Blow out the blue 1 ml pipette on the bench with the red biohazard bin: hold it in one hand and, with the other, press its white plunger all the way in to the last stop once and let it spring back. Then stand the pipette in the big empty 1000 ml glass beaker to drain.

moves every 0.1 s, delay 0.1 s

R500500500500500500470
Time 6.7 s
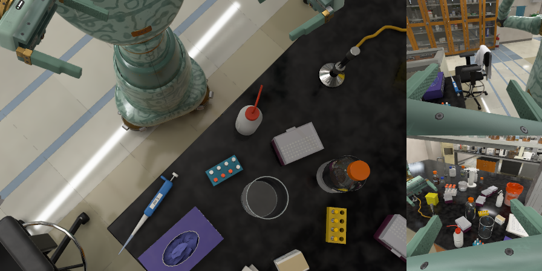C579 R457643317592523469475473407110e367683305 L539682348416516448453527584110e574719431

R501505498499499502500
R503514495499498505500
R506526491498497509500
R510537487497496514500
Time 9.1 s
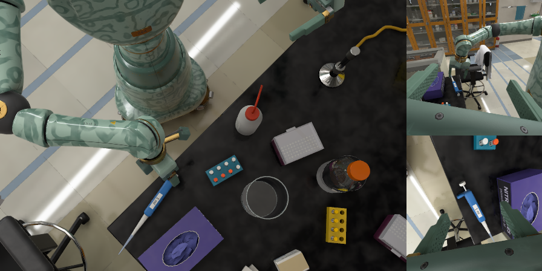C579 R476754275509596475567476430080e398694302 L539682347416516448453527584110e574719431

R498536484495494517500
R496533485495494517500
R495529487495495516500
R495523489496495514500
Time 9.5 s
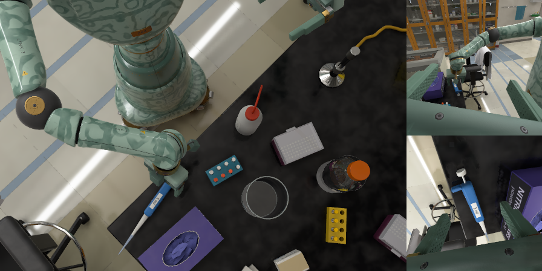C579 R474769268487594469578491438080e413698305 L539682348416516448453527584110e574719431

R496516492497496511500
R497510495497497507500e516500506
R498505498498499504500
hold
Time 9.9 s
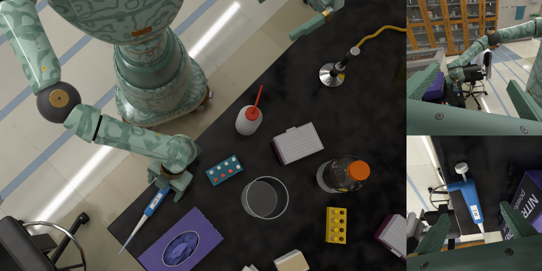C579 R472776265475590464582500443080e422700309 L539682348416516448453527584110e574719431

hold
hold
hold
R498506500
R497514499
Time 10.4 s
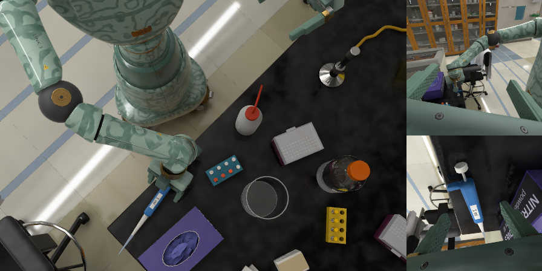C579 R472776265475590464582500442080e424700309 L539682348416516448453527584110e574719431

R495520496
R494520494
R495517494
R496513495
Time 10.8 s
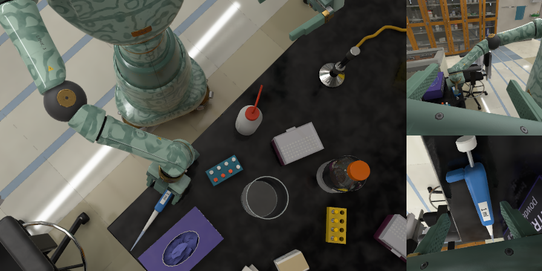C579 R470784263474590465582500442080e424705311 L539682348416516448453527584110e574719431

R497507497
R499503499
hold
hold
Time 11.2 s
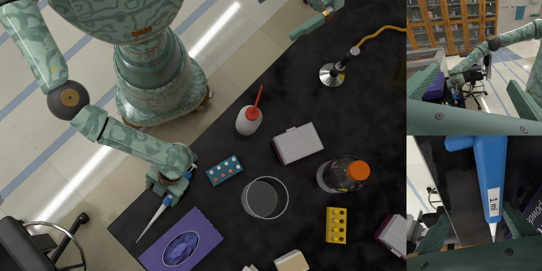C579 R469787262475590464582500442080e425708312 L539682348416516448453527584110e574719431

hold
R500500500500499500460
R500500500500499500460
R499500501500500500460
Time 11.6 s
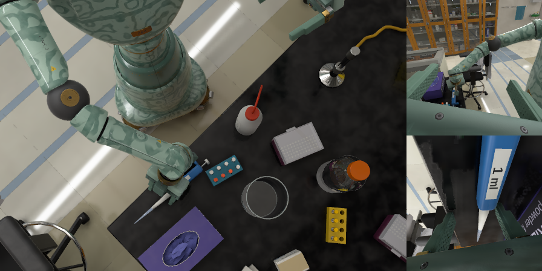C579 R470787262475590464582500443048e425708312 L539682348416516448453527584110e574719431

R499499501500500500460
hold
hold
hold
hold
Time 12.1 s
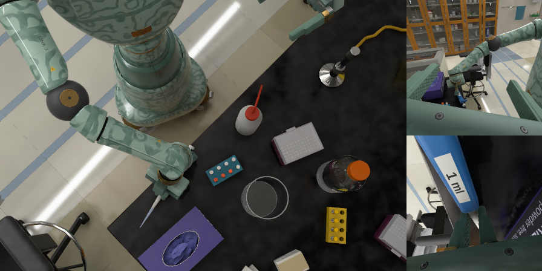C579 R469787262475590464582500443014e425707312 L539682348416516448453527584110e574719431

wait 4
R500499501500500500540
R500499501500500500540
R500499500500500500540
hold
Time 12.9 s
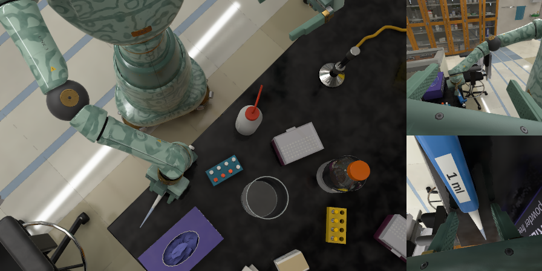C579 R469787262475590464582500443056e425707312 L539682348416516448453527584110e574719431

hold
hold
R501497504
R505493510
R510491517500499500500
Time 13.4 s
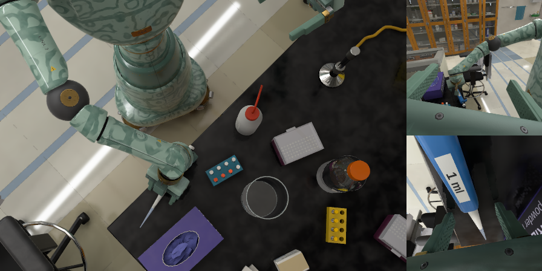C579 R470787263475590464582500443065e425707312 L539682348416516448453527584110e574719431

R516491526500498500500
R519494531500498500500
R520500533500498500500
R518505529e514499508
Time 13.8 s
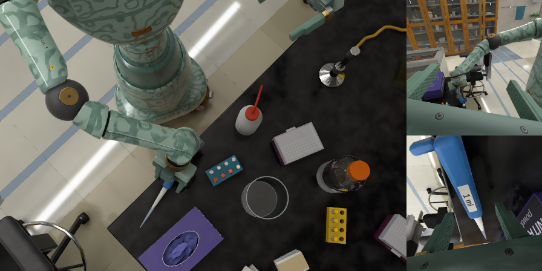C579 R476783272476590463583500445065e426704312 L539682348416516448453527584110e574719431

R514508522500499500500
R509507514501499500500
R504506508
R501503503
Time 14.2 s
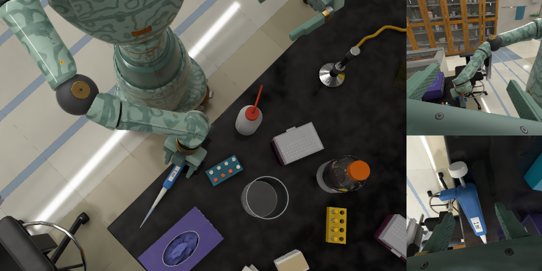C579 R482786282476590463584500446065e431705315 L539682348416516448453527584110e574719431

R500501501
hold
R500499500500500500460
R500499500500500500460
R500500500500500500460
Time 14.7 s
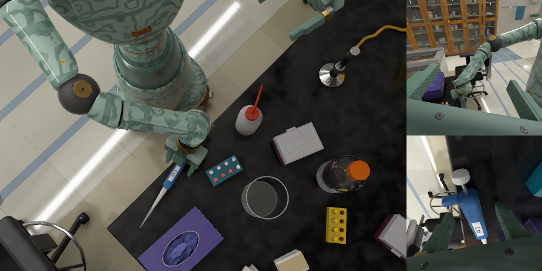C579 R482787282476590463585500447065e432705315 L539682348416516448453527584110e574719431

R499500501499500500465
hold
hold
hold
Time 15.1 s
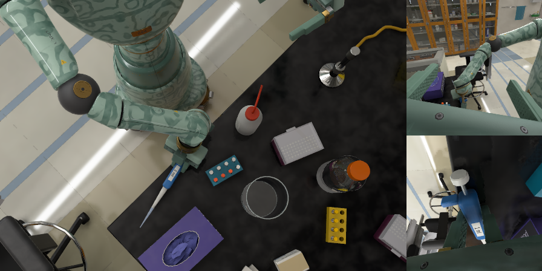C579 R482787283476590463585500447024e432705315 L539682348416516448453527584110e574719431

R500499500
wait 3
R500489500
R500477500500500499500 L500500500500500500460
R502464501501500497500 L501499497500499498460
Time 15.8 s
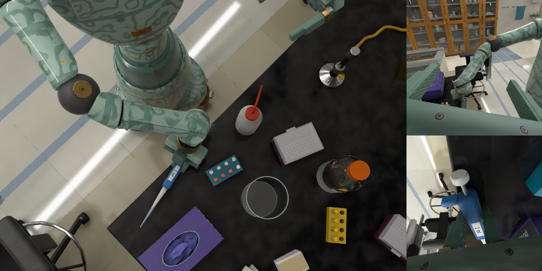C579 R483786283476590463585500447023e431704315 L539682348416516448453527584110e574719431

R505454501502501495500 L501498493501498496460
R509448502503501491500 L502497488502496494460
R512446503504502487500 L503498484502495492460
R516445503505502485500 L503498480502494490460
